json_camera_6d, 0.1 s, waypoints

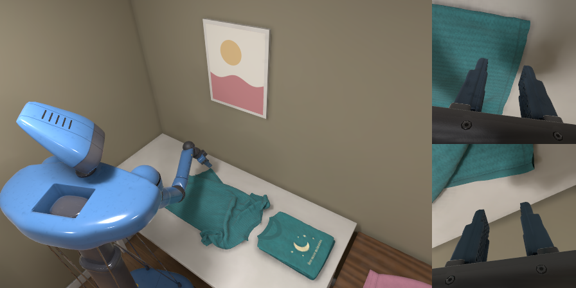R -53 130 1986, 52 50 70, -43 -55 72, 40. L -343 300 1845, 26 60 76, -75 -37 55, 40. Base. Camera 2286, -8 -77 -64
{"right": {"position": [-0.053, 0.130, 1.986], "rotation": [-0.738, 0.672, 0.068, -0.433, -0.548, 0.715], "gripper": 0.040}, "left": {"position": [-0.343, 0.300, 1.845], "rotation": [-0.609, 0.710, -0.355, -0.750, -0.368, 0.550], "gripper": 0.040}, "base": [0.000, 0.000, 0.000]}

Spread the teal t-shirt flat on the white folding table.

{"right": {"position": [-0.053, 0.130, 1.986], "rotation": [-0.738, 0.671, 0.068, -0.434, -0.549, 0.714], "gripper": 0.040}, "left": {"position": [-0.342, 0.300, 1.845], "rotation": [-0.601, 0.716, -0.355, -0.756, -0.366, 0.543], "gripper": 0.040}, "base": [0.003, -0.002, 0.051]}
